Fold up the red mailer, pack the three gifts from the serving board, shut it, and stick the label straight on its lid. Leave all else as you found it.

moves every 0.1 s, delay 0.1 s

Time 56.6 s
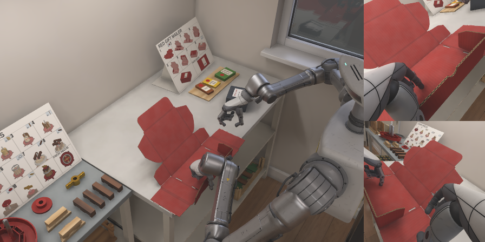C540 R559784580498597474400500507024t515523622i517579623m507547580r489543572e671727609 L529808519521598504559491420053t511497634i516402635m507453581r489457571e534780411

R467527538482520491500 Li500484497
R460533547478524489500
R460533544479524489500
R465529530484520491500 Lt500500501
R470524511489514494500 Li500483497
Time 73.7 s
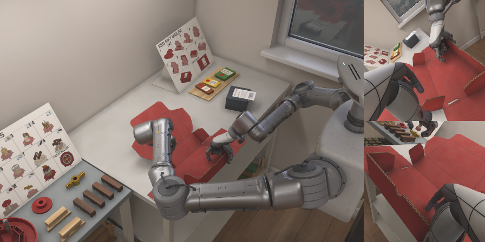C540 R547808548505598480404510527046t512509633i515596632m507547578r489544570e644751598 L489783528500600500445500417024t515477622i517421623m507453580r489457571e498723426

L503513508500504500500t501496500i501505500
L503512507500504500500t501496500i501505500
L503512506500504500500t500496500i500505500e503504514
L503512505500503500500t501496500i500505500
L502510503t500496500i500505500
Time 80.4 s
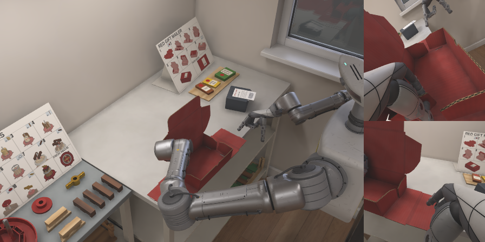C540 R584794578471588463421500562073t509490633i516612634m507547580r489543571e707749589 L506805530506600497459500409000t518460622i520445623m507450565r489453560e501735425

Re498548467
Re493549464
Re488549461
Re483548459
Re477546456
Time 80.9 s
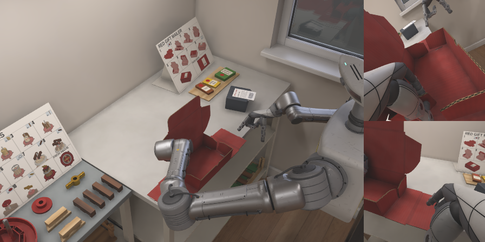C540 R584794578471588463421500562073t509490633i516612634m507547580r489543571e705769574 L506805530506600497459500409000t518460622i520445623m507450565r489453560e501735425

Re472544455
Re466540454
Re460536453
Re455531454
Re450527455
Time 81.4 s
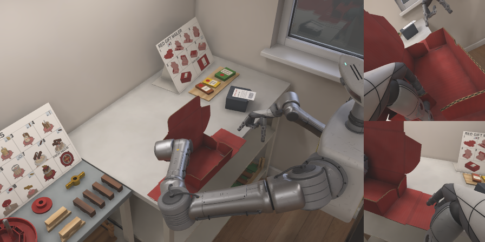C540 R584794578471588463421500562073t509490633i516612634m507547580r489543571e686794545 L506805530506600497459500409000t518460622i520445623m507450565r489453560e501735425

R498499500e447521457
Re459512469
hold
R499500500
hold
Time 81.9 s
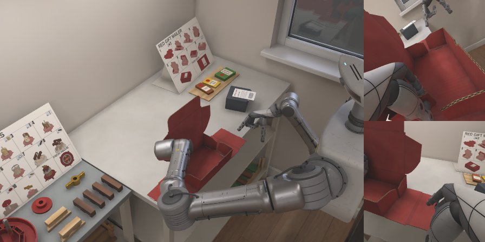C540 R584794577471588463421500562073t509490633i516612634m507547580r489543571e671800532 L506805530506600497459500409000t518460622i520445623m507450565r489453560e501735426

R499500500500500500500
R501502502498500502500t500504501i500498501
R510513510488499509500t501507500i500495501e526498502
R521526518477499518500t501506500i500492501e538496499
R528533524471500523500t501504500i500494500e533497495
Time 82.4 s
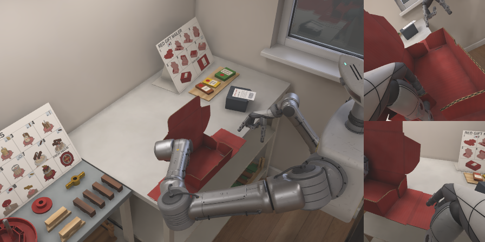C540 R586798579465581454421500561065t510496634i516608635m507547580r489543571e679799533 L506805530506600497459500409000t518460622i520445623m507450565r489453560e501735426

R527533523471501524500t501504500i500495500e518498494
R520532518476502520500t500508501i500495501e506499497
R511530511482502515500t501520501i501483502m500500497r500500498e499500499
R498526499490501508500t500499500i500499500m500501500r500500501e500500500
R488520489496500503500t499494499i500505499m500500501e504500498
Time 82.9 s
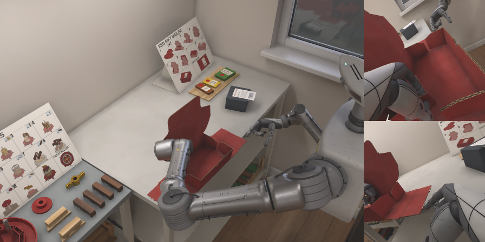C540 R595811587444542428421500561049t511506635i516597637m507547579r489544570e684798531 L506805530506600497459500409000t518460622i520445623m507450565r489453560e501735425

R483512482e503501493
R483501481501500499500t500500499i500501499e504501492
R486484487504500497500t500501500i500499500e505499496
R490469494508500495500t500512501i500489501m500500498r500500498
R489463498511498498500t502527499i502474500m500500497r500500497
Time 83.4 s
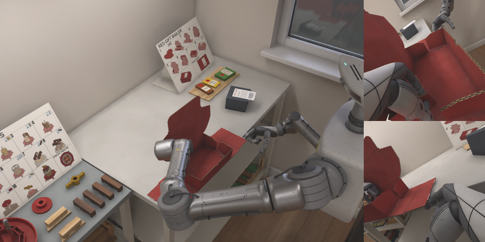C540 R588812580444541428421500561054t511503634i516599636m507547580r489543572e686798530 L506805530506600497459500409000t518460622i520445623m507450565r489453560e501735426

R484464498513494503500t502532497i502469498m500500496r500500497
R479467496515491507500t503540489i504461489m500500497r500500497
R475470494517489510500t499493501i499507500m500500502r500500502
R472475492518487512500i498520502m500500502
R469477491519485514500i497529504m500500502e476499520
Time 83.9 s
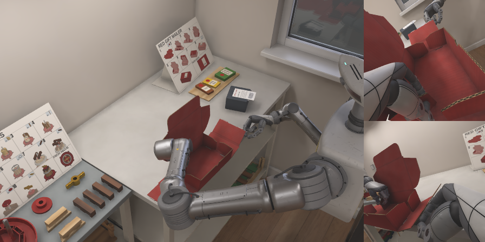C540 R578796578448555434415477547008t516534632i518569634m507547578r489543569e681797538 L506805530506600497459499409000t518460622i520445623m507450565r489453560e501735426

R466482489521482514500i498517501m500500502e472498522
R464487488522481514500t500501500i499503501
R466490488521482512500i500496500 L500507497
R470492488520483509500i501495500 L501504497
R474493487519484507500i501495500 L501501498
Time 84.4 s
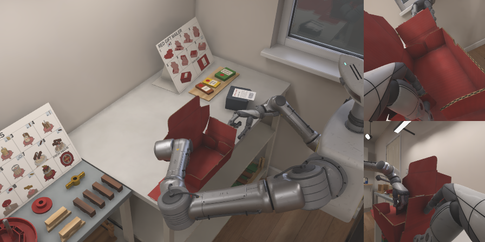C540 R563789573453565440415448510028t514521634i515585636m507547580r489544571e669796548 L506805530506600497459499409000t518460623i520445623m507450565r489453560e501735425

R476494487517485506500t500504499i501496499 L502497498
R478497485515487504500t501519496i502482497m500500498r500500498 L502496498
R479500484514488502500t503534489i504469490m500500496r500500497
R483506484514488502500t504538485i505465486r500500497 Lt502486494i502510494
R486512487514486502500t497484504i497518505m500500502r500500502 Lt502486494
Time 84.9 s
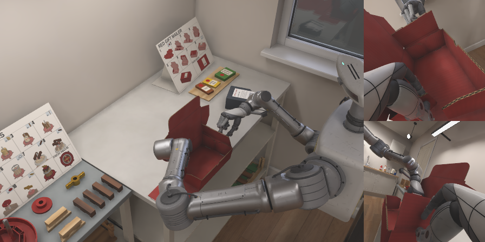C540 R550788567461577450423443471000t517540630i519561631m507547578r489544569e658792558 L506804530507600496459499409000t518460623i520445623m507451566r489453560e501734425

R489514493518481502500t496478505m500500502 Lt501486494
R491515498520477501500m500500502e474483525
R494513501514484501500t495475505i499508501m500500502
R497510502506494500500t495473506i500501500 L501500502
Rt494469506
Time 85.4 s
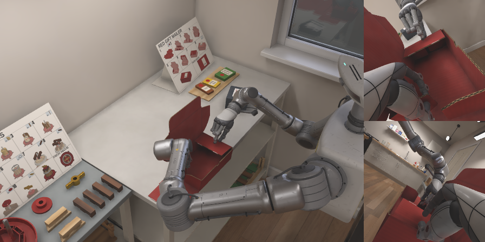C540 R546792564472589463440454435001t518545628i516579636m507547579r489544571e648785567 L507804529508600496459500409000t518461623i525445623m507451567r489453560e501735425

Rt493463506
Rt493460506
Rt493457505
R500511502501500499500t492455505
R499513499510500494500t492453504 L501500502500500500500
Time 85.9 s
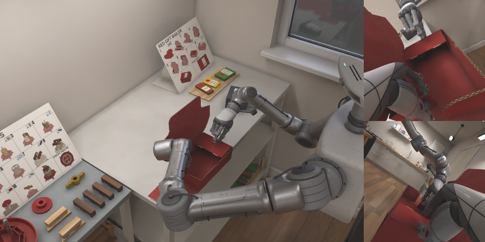C540 R545791563472589464441455433005t518542629i516579636m507547580r489544571e647785568 L506804529508600496459500409000t518461623i525445623m507451567r489453560e501735425

R497516497520501488500t492454504 Lt504485493i497511493
R495519495525501484500t492453504 Lt505485493
R495521496525501484500t492453504 Lt505485494
R496525498524501483500t492453503e479491503 Lt505485494i499509494
R498529500523500483500 Lt505485494
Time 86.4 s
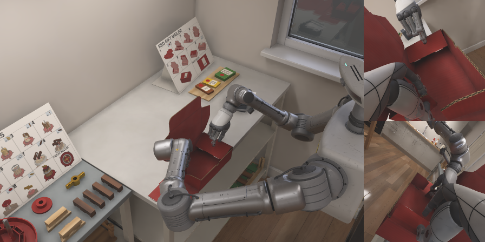C540 R544792561493600500435495424009t517537630i516579636m507547580r489544571e637778574 L507804529508600497460500409000t518460623i522445623m507451567r489453560e501735425

R501533503519498486500t492454502 Lt505485494i500508495
R505537507514496491500t495468503i500497500 Lt505485494i501508496
R506524505508496497500t499490499i500494500 Lt502485494i502508496
R506515503504497500500t499495499i500494500 Lt502485493
Rt500497500i500494500 Lt502485493
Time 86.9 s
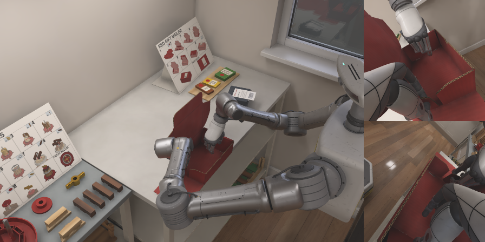C540 R543803562509596528441528424026t513519634i516575636m507547580r489544571e632776574 L507803531506600497458499409000t518460624i521447622m507450567r489452561e501734425

R504505503t500499500i500494499 Lt502485493
R504503503t500502501i500494500 L499503497
R504503503t500503501i500495500
R503502502t500503501i500495500
Rt501504500i501494500
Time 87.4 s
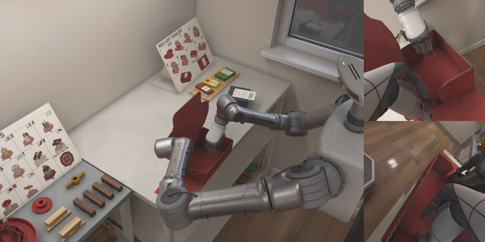C540 R544804563509595529442528424015t514526634i517566636m507547580r489544571e634776574 L507803530506600497458499409000t518460624i523447622m507450567r489452561e501734425

R502499501498500501500t501504500i501495500
R502498501497500502500t501504500i501495500
R502498502497500503500t500503501i500494500
R502499501497500503500t500503501i500494500
R502499501497500502500t501503500
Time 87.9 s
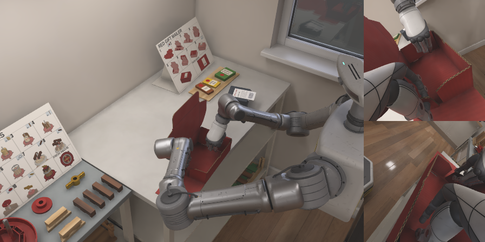C540 R545804563506597525441524423004t516533634i517560636m507547581r489544571e635776574 L507803530507600497459500409000t518460624i523447622m507450567r489452561e501734425

R502498501497500502500t501505500
R501498501498500502500t501504500
R501499501497500502500t500503500
R502499501497501502500t500503500
R502499501497501502500t500503501
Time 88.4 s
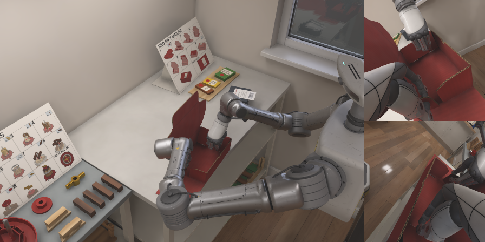C540 R545803564502598520440517422000t517541634i518555635m507547581r489544571e638777574 L507803530507600497459500409000t518460623i523447622m507450567r489452561e501734425

R502498501498500502500t500503501
R501498501498500502500t500504500i500499500
R501499500498500502500t501510496i502488496m500500499r500500499 Lt504485493i499507495
Rt500504498i501493498m500500496r500500497 Lt505485493
Lt505485494
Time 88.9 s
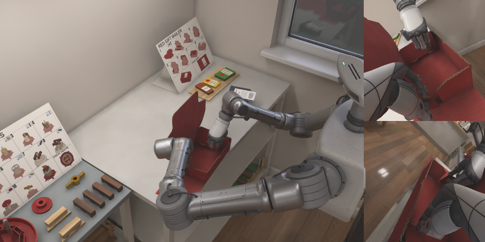C540 R545803564499599516439512421000t518545634i518556636m507547580r489544570e640778574 L507803530507600497459500409000t518460623i521447622m507450567r489452560e501734425

Rm500500496r500500497 Lt505485494i501507496
Rm500500497r500501497 Lt505485494i501507496
R501499500499500499500 Lt505485494
R500499502494500496500i501496499m500501498 Lt505485493
R500499503488501493500t501503499 Lt505485493
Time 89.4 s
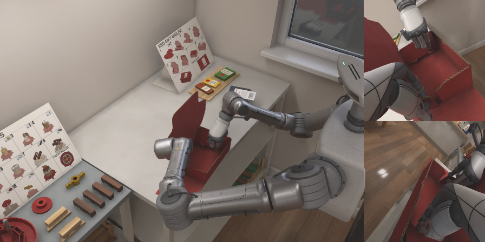C540 R545803564500599514439511421000t517544634i518556636m507547574r489545566e639777575 L507803530507600497459500409000t518460624i521446622m507450567r489453560e501734425

R499498504485501491500 Lt505485493
R499498504485501491500 Lt505485494
R499499503487501493500 Lt505485494
R500501502490501495500 Lt505485494
R501503501495501497500t501503499 Lt505485493
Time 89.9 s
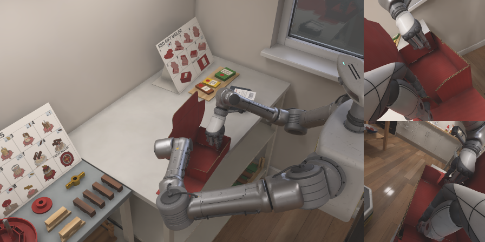C540 R545802565514598490439501421000t517544634i518556636m507548573r489545566e633774576 L507803530507600497459500409000t518460624i520446622m507450567r489453560e501734425

R501505500t501502499i501497499 Lt505485493
R501507499 Lt505485493
R500507500 Lt505485494
Ri500498499 Lt505485494
Ri500499499m500500501 Lt505485493
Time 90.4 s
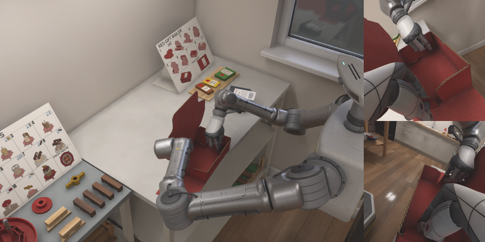C540 R545805565516598488439500421000t517543634i519555635m507548573r489545566e633774576 L507803530507600497459500409000t518460624i520446622m507450567r489453560e501734425

R501500500t501502499 Lt505485493
Ri500501500m500499502r500500501 Lt505485493
Lt505485493
Ri500500499 Lt505485494
Lt505485494
R501500499505499501500m500500499 Lt505485493
R502499498511498503500e502503498 Lt505485493
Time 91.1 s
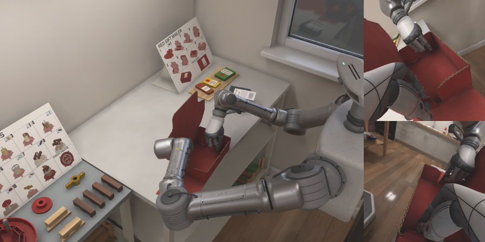C540 R545805565516598490439502421000t517542634i519554635m507547575r489545566e633774576 L507803530507600497459500409000t518460624i520446622m507450567r489453560e501734425

R502497496516498504500r500500499 Lt505485493
R502497495518499505500 Lt505485493
R501497496518499505500i500501500 Lt505485494
R502497496517498504500t500502499m500501499 Lt505485494
R501497497512498503500t500502498 Lt505485494
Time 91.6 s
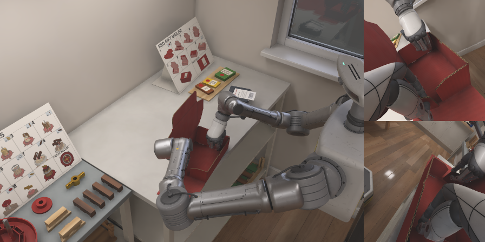C540 R546804565508598521440521422000t517542634i519554635m507547574r489545566e636776575 L507803530507600497459500409000t518460624i520446622m507450567r489453560e501734425

R501498498504499502500 Lt505485493
R500499500499500502500 Lt505485493
R501499500498500502500 Lt505485493
R501499500498500502500 Lt506485493
R501499500497500502500i500502500 Lt506485494
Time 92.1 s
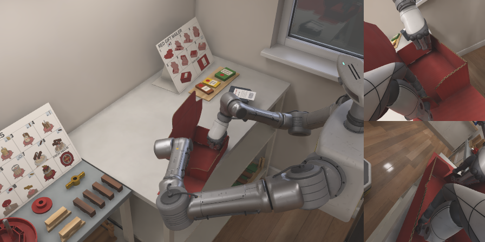C540 R546803565504597523440520422000t517541633i519553635m507548574r489545566e638777575 L507803530507600497459500409000t518460624i520446622m507450567r489453560e501734425

R501499500497500502500 Lt506485494
R501499499498500502500 Lt506485494
R500498499498500502500 Lt506485493
R500498500498500501500i500502500 Lt506485493
R500499500498500501500 Lt506485493
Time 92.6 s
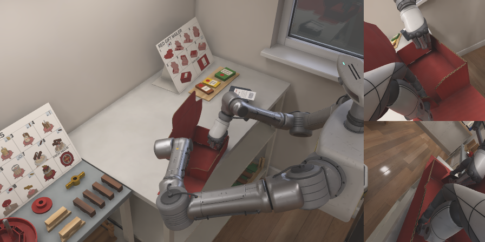C540 R545803564501598518440515422000t517541633i519553635m507548574r489545566e639777575 L507803530507600497459500409000t518460624i520446622m507450567r489453560e501734425

R500499500498500502500 Lt506485493
Lt506485494
R501499500t500502499 Lt506485494
Lt506485494
Lt506485493
Lt506485493
Lt506485493
Lt506485493
R501500499 Lt506485493
Lt506485494
Lt506485494
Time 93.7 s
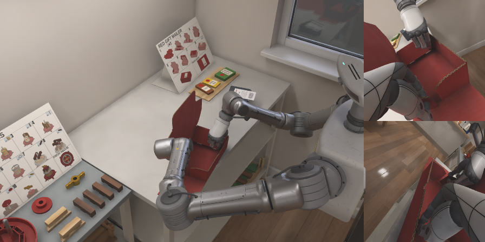C540 R545803564499599516439513421000t517541633i519553635m507548574r489545566e640778575 L507803530507600497459500409000t518460624i520446622m507450567r489453560e501734425

R501499500 Lt506485494
Lt506485493
R501499500497500499500 Lt506485493
R500499502491501495500 Lt506485493
R500498504486501492500 Lt506485493
R499497504483501490500 Lt506486494
R500498504484501491500 Lt506486494
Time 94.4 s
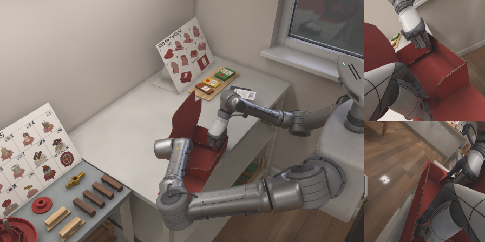C540 R546802565505600506439508421000t517541632i519553635m507548574r489545566e638776576 L507803530507600497459500409000t518460624i520446622m507450567r489453560e501734425

R500501503488501493500 Lt506486493
R500504501493501496500 Lt506485493
R500505500 Lt506485494
R501507500 Lt506486494
R501508500500500500500 Lt506486494
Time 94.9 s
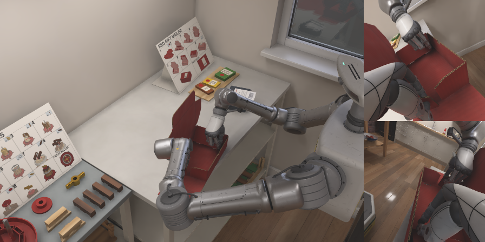C540 R546804565516598487439500421000t517541632i519553635m507548574r489545566e633774576 L507803530507600497459500409000t518460624i520446622m507450567r489453560e501734425

R500507500 Lt506485493
Ri500503500 Lt506485493
R501501500 Lt506485493
Lt506486494
Lt506486494
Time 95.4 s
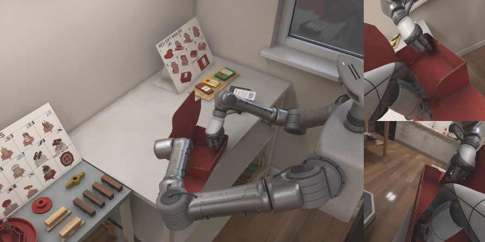C540 R546806565516598487439500421000t517541632i519554635m507548574r489545566e633774576 L507803530507600497459500409000t518460624i520446622m507450567r489453560e501734425

R501500499502499500500 Lt506485494
R501498498508499502500 Lt506485493
R501496497515499504500e504503498 Lt506485493
R502496496517498505500e505504498 Lt506486493
R502496495518498504500 Lt506486494
R502496496518498504500 Lt506486494
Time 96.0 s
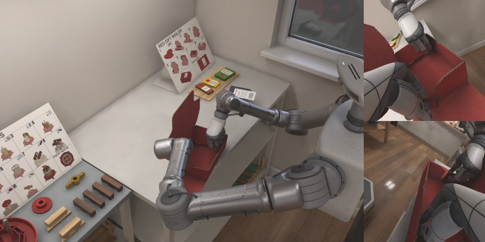C540 R546805565511599508440513421000t517541632i519554635m507548574r489545566e636776576 L507803530507600497459500409000t518460623i520446622m507450566r489453560e501734425

R501496497515498504500 Lt506486494
R501498498508499503500 Lt506486494
R501498499501500502500 Lt506486494
R501499500498500502500 Lt506486494
R500499500498500502500i500502500 Lt506486494
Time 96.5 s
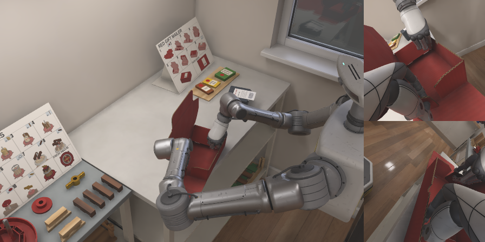C540 R546803565505597524440522423000t517541632i519554635m507548574r489545566e638776576 L507803530507600497459500409000t518460624i520446622m507450566r489453560e501734425

R500499499498500502500 Lt506486494
R501499499497500502500 Lt506486494
R501499500497500502500 Lt506486494
R501498500498500502500 Lt506486494
R500498500498500502500 Lt506486494
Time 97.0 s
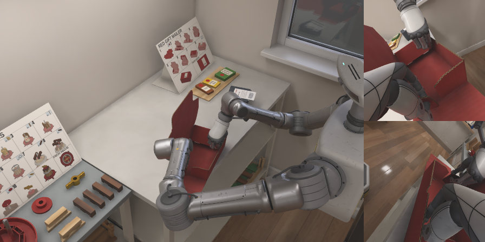C540 R546803564502598520440517422000t517541632i519553635m507548574r489545566e639777576 L507803530507600497459500409000t518460624i520446622m507450566r489453560e501734425

R500499500498500502500 Lt506486494
R501499500498500502500 Lt506486494
R501499499498500501500 Lt506486494
Lt506486494
Lt506486494
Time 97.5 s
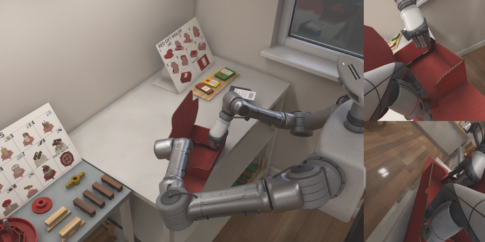C540 R546803564499599516439512421000t517541632i519553635m507548574r489545566e640777575 L507803530507600497459500409000t518460624i520446622m507450566r489453560e501734424

Lt506486494
Lt506486494
R500499501498500499500 Lt506486494
R500498502491501495500 Lt507486494
R500497504484501491500 Lt507486494
R499497505481501490500 Lt507486494
R499499505483501490500 Lt507486494
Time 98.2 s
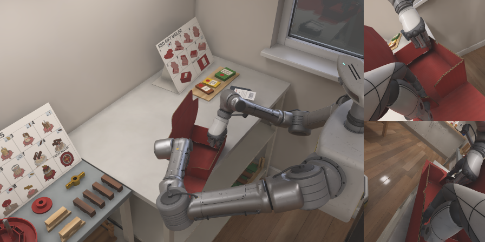C540 R546802565508600501440506421000t517541632i519553635m507548574r489545566e636774577 L507803530507600497459500409000t518460624i520446622m507450566r489453560e501734425

R500502503489501494500 Lt507486494
R501505501495501497500 Lt507486494
R501507500 Lt507486494
R501508499 Lt507486494
R501509499 Lt507486494
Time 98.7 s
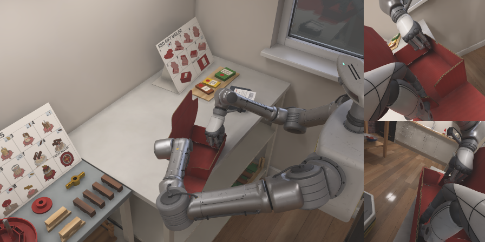C540 R546804565517598487439500421000t517541632i519553635m507548574r489545566e633773577 L507803530507600497459500409000t518460624i520446622m507450566r489453560e501734424

R500508500 Lt507486494
R500504500 Lt507486494
Lt507486494
Lt507486494
Lt507486494
